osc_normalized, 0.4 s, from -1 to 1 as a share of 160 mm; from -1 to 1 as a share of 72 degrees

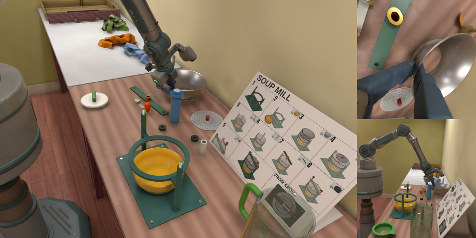R 638 -280 844, 41 0 -91, 91 -1 41, 4. Camera -125 -855 1413, 66 45 -60, 61 -79 8

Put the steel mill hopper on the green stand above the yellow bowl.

[-0.051, -0.165, 0.330, 0.005, -0.028, -0.006, 0.99]
